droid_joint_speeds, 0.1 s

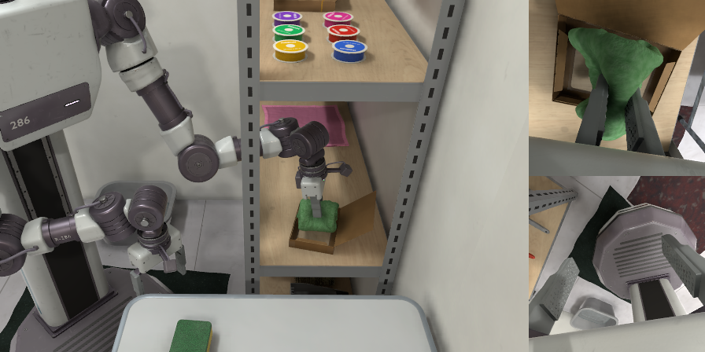R joints 6 -3 -54 100 11 -107 44, 309 69 29, 0 0 -100, 0 -100 0, 104. L joints 22 7 54 86 -58 -101 31, 454 475 62, 15 8 -99, 48 -88 0, 19. Torso joints 649. Camera 963 -310 872, -53 60 -60, 74 67 1

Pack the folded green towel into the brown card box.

[0.00, 0.00, -0.01, 0.00, 0.00, 0.00, 0.01, 0.00, -0.22, 0.12, -0.23, -0.19, 0.05, 0.35, 0.13, 0.90, 0.000]
